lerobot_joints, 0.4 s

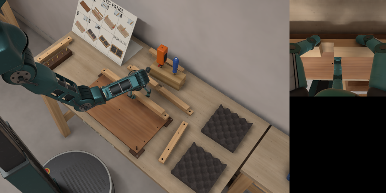R joints 13 23 76 41 -95 100, 513 -27 60, -2 1 -100, -30 -95 -1, 64, tips 0 -53 153, 47 27 152, -11 7 154. Torso joints 812. Base. Camera 46 -744 1351, 32 44 -84, 81 -59 0
{"j1.pos": 13.2, "j2.pos": 22.6, "j3.pos": 76.2, "j4.pos": 40.5, "j5.pos": -95.1, "j6.pos": 99.8, "grip.pos": 43, "thumb_x.pos": 0.0, "thumb_y.pos": -53.2, "thumb_z.pos": 153.0, "index_x.pos": 46.8, "index_y.pos": 27.0, "index_z.pos": 152.1, "middle_x.pos": -11.5, "middle_y.pos": 6.6, "middle_z.pos": 154.3, "t1.pos": 812.3, "forward.pos": 0.0, "left.pos": 0.0, "turn_left.pos": 0.0}

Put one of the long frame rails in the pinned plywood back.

{"j1.pos": 13.3, "j2.pos": 22.7, "j3.pos": 71.9, "j4.pos": 40.5, "j5.pos": -91.9, "j6.pos": 97.0, "grip.pos": 33, "thumb_x.pos": 0.0, "thumb_y.pos": -48.8, "thumb_z.pos": 152.9, "index_x.pos": 42.1, "index_y.pos": 24.5, "index_z.pos": 151.8, "middle_x.pos": 0.2, "middle_y.pos": -0.4, "middle_z.pos": 148.2, "t1.pos": 812.4, "forward.pos": 0.0, "left.pos": 0.0, "turn_left.pos": 0.0}
